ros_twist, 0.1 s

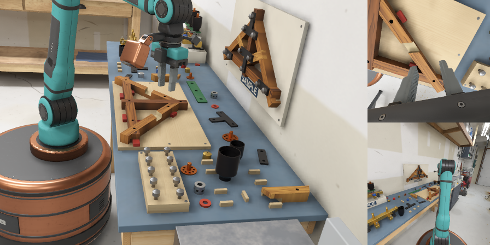R 306 -628 161, 0 0 -100, 35 -94 0, 36. Base. Camera -116 -1605 560, 41 80 -44, 91 -40 10

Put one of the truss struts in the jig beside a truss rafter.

twist: {linear: {x: 0.000, y: 0.000, z: 0.000}, angular: {x: 0.00, y: 0.00, z: 0.00}}
gripper: {position: 0.036}
cmd_vel: {linear: {x: -0.043, y: -0.214}, angular: {z: 0.00}}
